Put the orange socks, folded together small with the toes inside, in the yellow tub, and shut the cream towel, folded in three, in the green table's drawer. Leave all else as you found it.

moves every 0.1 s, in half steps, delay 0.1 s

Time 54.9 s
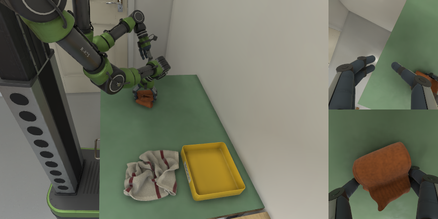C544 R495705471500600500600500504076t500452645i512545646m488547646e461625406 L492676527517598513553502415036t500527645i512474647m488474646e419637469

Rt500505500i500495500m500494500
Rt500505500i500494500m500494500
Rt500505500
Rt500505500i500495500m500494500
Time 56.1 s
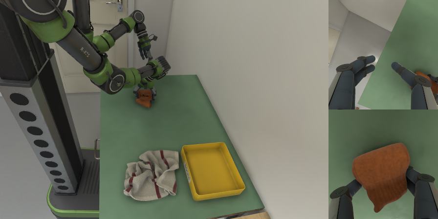C544 R495705471500600500600500504053t500463646i512533647m488534647e461625406 L492676527517598513553502415036t500527645i512474647m488474646e419637469

Rt500505500i500495500m500495500
Rt500505500i500495500m500495500
Rt500505500i500495500m500495500
Rt500505500i500495500m500495500
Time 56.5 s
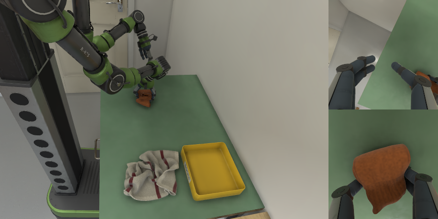C544 R494704471500600500600500504046t500466646i512529647m488530647e461625406 L492676527517598513553502415036t500527645i512474647m488474646e419637469

Rt500505500i500495500m500495500
Rt500506500i500495500m500495500
Ri500495500m500495500
Rt500506500i500495500m500495500
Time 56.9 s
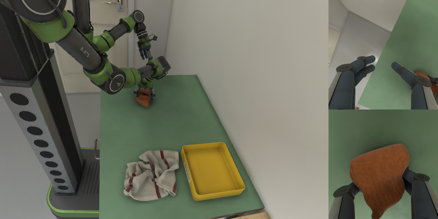C544 R494704471500600500600500504039t500469646i512524647m488525647e461625406 L492676527517598513553502415036t500527645i512474647m488474646e419637469

Rt500506500i500495500m500495500
Rt500506500i500495500m500495500
Rt500506500i500495500m500495500
Rt500506500i500495500m500495500
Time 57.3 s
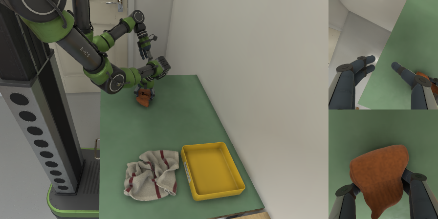C544 R494704471499600500600501504030t500473646i512520647m488520647e461625406 L492676527517598513553502415036t500527645i512474647m488474646e419637469

Rt500506500i500494500m500495500
Rt500507500i500494500m500495500
Rt500507499i500494499m500494499
Rt500508499i500494499m500494499
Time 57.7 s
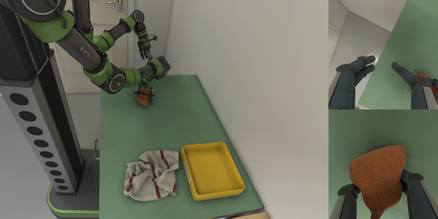C544 R494704471499600500600501504023t500475647i512516647m488516647e461625406 L492676527517598513553502415036t500527645i512474647m488474646e420637469

Rt500508499i500493499m500494500
Rm500495500
R500496498502502498500t500507500i500494500m500495500
R500484496504504496500t500502499i500494499m500494499
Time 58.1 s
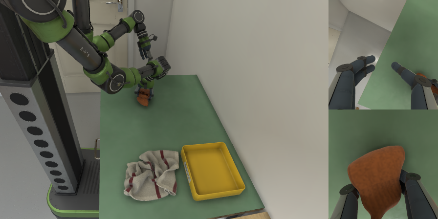C544 R494704471499600500600501504015t500479646i512511647m488511647e461625406 L492676527517598513553502415036t500527645i512474647m488474646e419637469

R500462496508508494500i500493499m500494499
R498440496512510493500i500493499m500494499
R496424496516514491500i500493499m500494499
R496418494520516489500t500502499i500493499
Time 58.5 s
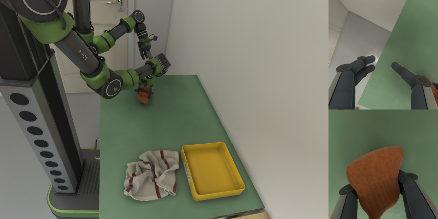C544 R495698471502600505600498499011t500478646i512508648m488507647e458628402 L493676527517598513553502415036t500527645i512474647m488474646e419637469

R496416492520518489500i500493499m500494500
R500418490520518489500t500507498i500494497m500495498
R507422484518522491500t500520492i500485492m500486493
R515426475516524493500t500532485i500477486m500478487
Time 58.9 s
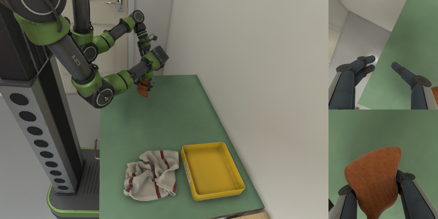C544 R495684470510598516599492488009t500478646i512504648m488504647e452632393 L492676527517598513553502415036t500527645i512474647m488474646e419637469

R524438461512526495500t500533482i500475484m500476485
R534452447508530496500t500532483i500475485
R545470432504534500500
R557482418500538502500
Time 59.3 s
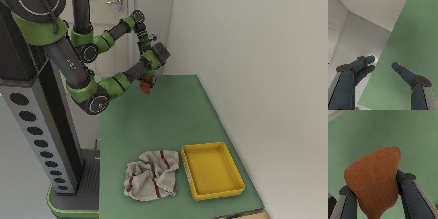C544 R499674464516597521596490472005t500481644i512503646m488504646e449634387 L492676527517598513553502415036t500527645i512474647m488474646e419637469

R570494403496542504500
R579498393496544504500
R585502385496548506500
R585502383496548508500
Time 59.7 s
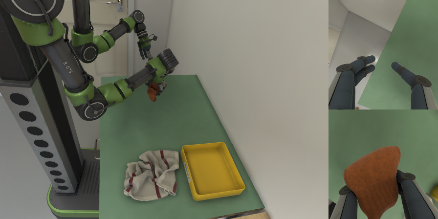C544 R511673448518597516587492451005t500481644i512503646m488503646e448635381 L492676527517598513553502415036t500527645i512474647m488474646e419637469

R587502382494550508500
R587502382494548508500
R589502380494548508500
R591502378494548510500
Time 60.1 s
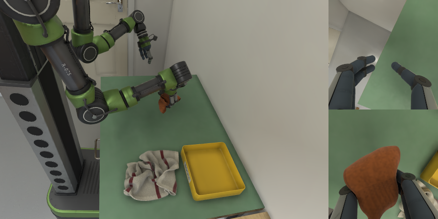C544 R526674428516598508570494429005t500481644i512503646m488503646e451635378 L492676527517598513553502415036t500527645i512474647m488474646e419637469

R591502378494548512500
R591502378495548512500
R589502380495548512500
R587502380498548510500
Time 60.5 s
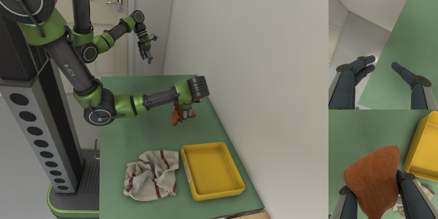C544 R541674408510599502549497413004t500482644i512503646m488503646e459633375 L492676527517598513553502415036t500527645i512474647m488474646e419637469

R587500382500548508500
R585500383500548506500
R585500383500550506500t500530484m500477486
R585502383500550506500
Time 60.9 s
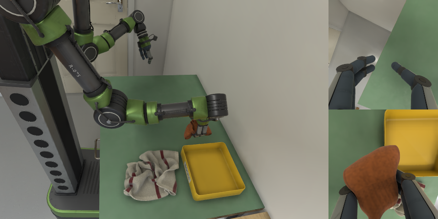C544 R556675388505600500523498403004t500482644i512503646m488503646e470630370 L492676527517598513553502415036t500527645i512474647m488474646e419637469

R583502387502548506500
R579500393502544504500
R566500409502538502500
R549498428500530502500
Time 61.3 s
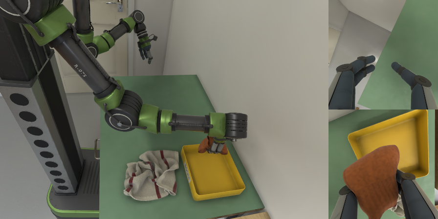C544 R570676369501600500497500400004t500482644i512503646m488503646e482623363 L492676527517598513553502415036t500527645i512474647m488474646e419637469

R528498457
R513498481
R502498494
R500498500500502498500
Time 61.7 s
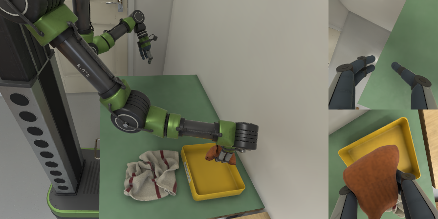C544 R575676362500600500487500401004t500482644i512503646m488503646e487619359 L492676527517598513553502415036t500527645i512474647m488474646e419637469

R498498500
hold
hold
R498518500
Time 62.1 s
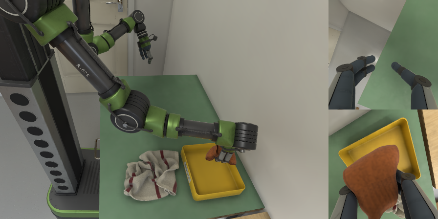C544 R575676362500600500486500401004t500482644i512503646m488503646e487619359 L492676527517598513553502415036t500527645i512474647m488474646e419637469

R498542502500502500500
R498564502
R498574502
R498574500
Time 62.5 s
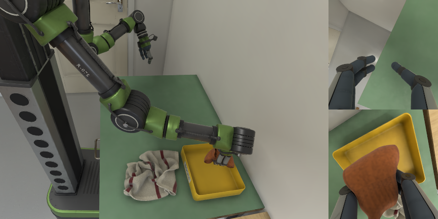C544 R575683362500600500486500401004t500482644i512503646m488503646e487619359 L492676527517598513553502415036t500527645i512474647m488474646e419637469

R498568500
R496562500
R496560500
R496552500
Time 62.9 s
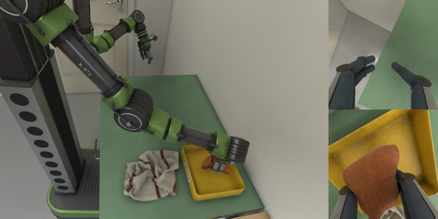C544 R575695362500600500486500401004t500482644i512503646m488503646e490617359 L492676527517598513553502415036t500527645i512474647m488474646e419637469

R498542500
R498528500
hold
hold
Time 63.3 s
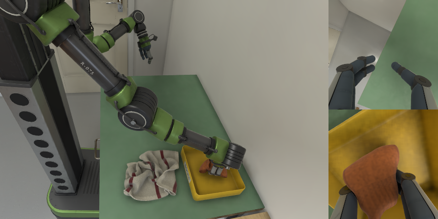C544 R575702362500600500486500401004t500482644i512503646m488503646e493615358 L492676527517598513553502415036t500527645i512474647m488474646e419637469

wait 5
R498496500
hold
hold
hold
R498494500t500527487i500479488m500481489 L507498474500502502500
R498490500t500507498i500503499m500504500 L518498445498506504500
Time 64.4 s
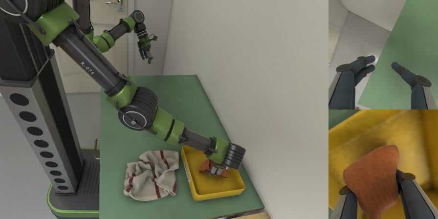C544 R575702362500600500486500401004t500482644i512503646m488503646e493614358 L492676527517598513553502415036t500527645i512474647m488474646e419637469

R496486500t500475503i500534503m500534503 L530498409498510504500
R496482500t500460501i500550501m500550501 L537496385496512504500
R496468500t500455499i500548499m500548499 L541496372496512506500
R498450500t500474498i500532497m500532497 L544494368494514506500
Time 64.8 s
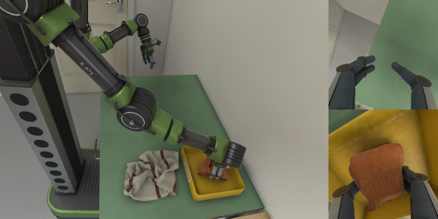C544 R575700362500600500485500401064t500456647i512537650m488537649e492615359 L498675512515598511549503413036t500527645i512474647m488474646e415636468

R498428500t500491499i500514497m500514497 L544496366494514506500
R496412500t500500501i500505499m500505499 L546496366494514506500
R490402494500502500500 L546496366494514506500
R481402485500506500500 L546496366494514506500
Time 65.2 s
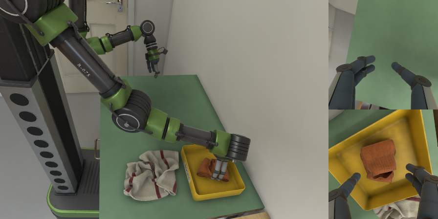C544 R575688362500600500485500401101t500440645i512558647m488558646e488618359 L505675490511599508542503409036t500527645i512474647m488474646e411636473

R463414468500512500500t500501500 L546496364494514506500
R444430450500518502500 L546494364494514506500
R421450429500524502500 L546494364494514506500
R404464412500530502500 L546494364494514506500
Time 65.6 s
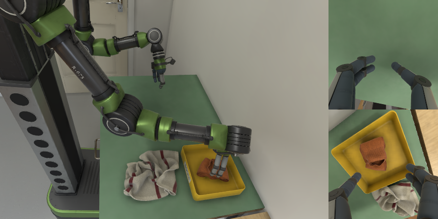C544 R569674356501600500478500402100t500441646i512558647m488558646e481623358 L513674467507600505534502406036t500527645i512474647m488474646e417637479

R392474403500534502500 L546494364494514506500
R390478401500536502500 L546494364494514508500
R388478399500536502500 L546496370496512508500
R390478401500534500500 L543496378496512506500
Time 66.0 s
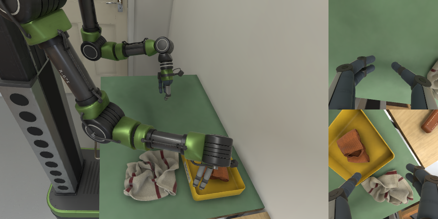C544 R552670341500600500460500408100t500441646i512558647m488558646e467630356 L520674445503600502527501404036t500527645i512474647m488474646e430638479

R396480406500532500500 L534496399496510506500
R404482414500530500500 L525496423496508504500
R421484431500524502500 L514496455
R440488449500520502500
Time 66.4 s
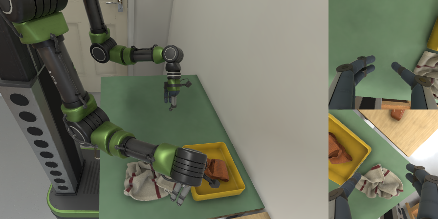C544 R535667325501600501444501417100t500441646i512558647m488558646e455634355 L526673428500600501521501402036t500527645i512474647m488474646e442636474

R463492472
hold
hold
R498498500
